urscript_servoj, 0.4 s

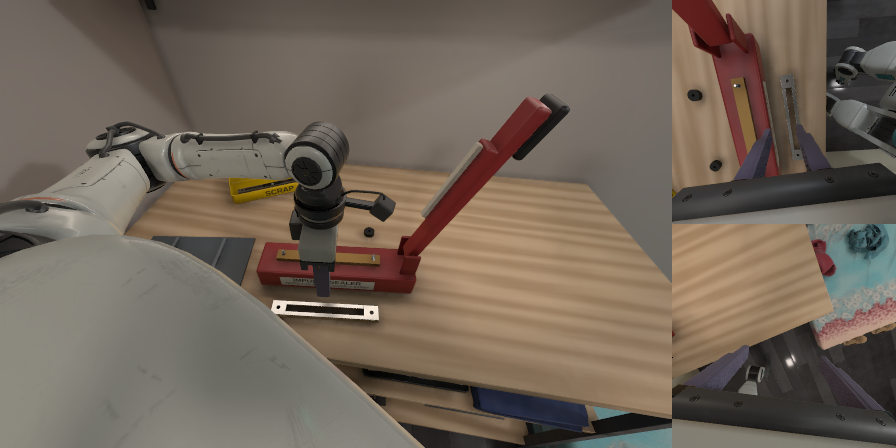R joints 114 46 -102 81 -75 98 -146, 518 -301 246, 0 0 -100, 0 -100 0, 128. L joints 61 62 -61 135 82 -101 15, 323 239 99, 0 0 -100, -81 -59 -1, 45. Torso joints 347. Base. Head 40 46. Camera 132 52 517, 53 45 -72, 64 -77 0
servoj([1.9850, 0.8037, -1.7851, 1.4115, -1.3034, 1.7030, -2.5471]) # right
rq_move(0) # right
servoj([1.0670, 1.0788, -1.0702, 2.3513, 1.4332, -1.7674, 0.2589]) # left
rq_move(165) # left
set_torso([0.347])
set_base([0.000, 0.000, 0.0000])
set_head([0.6985, 0.7997])

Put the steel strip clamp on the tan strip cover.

servoj([1.9861, 0.8041, -1.7846, 1.4115, -1.3031, 1.7039, -2.5473]) # right
servoj([0.9740, 1.0700, -1.1855, 2.3806, 1.2772, -1.6648, 0.3090]) # left
